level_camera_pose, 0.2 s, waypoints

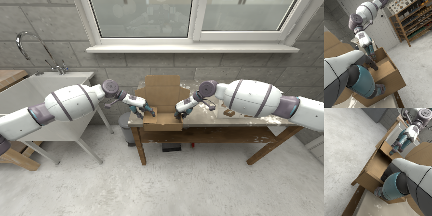R 133 542 495, 5 99 15, -100 5 1, 0, tips 22 60 152, 23 83 153, 9 57 78. L -112 523 491, 26 97 -1, -97 26 -1, 23, tips 28 -45 154, 30 -121 153, 9 -54 93. Base. Head 0 43. Camera 1361, 0 68 73, 100 0 0
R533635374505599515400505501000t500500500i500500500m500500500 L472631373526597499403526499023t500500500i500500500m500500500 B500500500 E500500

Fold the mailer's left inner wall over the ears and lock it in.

R534639374506599514400506501000t504529485i503480493m500499502 L472632373505600499400505499004t495491497i499508503m500499499
